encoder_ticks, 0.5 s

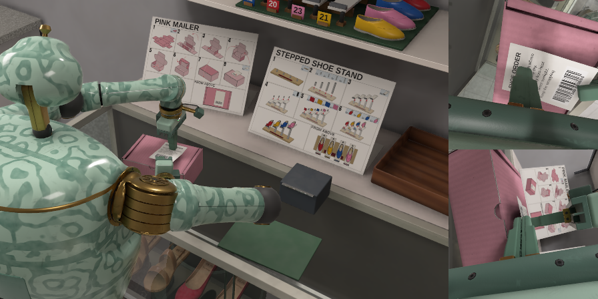R joints 67 34 -108 117 -19 -66 38, 472 -8 103, 81 56 -16, 18 1 98, 0. L joints 84 0 -82 53 110 -109 2, 560 2 99, 2 1 -100, -100 -8 -2, 0. Torso joints 388. Base. Camera -617 -700 1105, 73 33 -60, 42 -91 2
2814,2440,823,3380,1830,1295,2475,0,3002,2047,1119,2654,3298,809,2069,0,388,0,0,2048

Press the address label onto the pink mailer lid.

2831,2455,815,3416,1877,1288,2467,14,2995,2044,1118,2647,3289,818,2061,0,388,0,0,2048
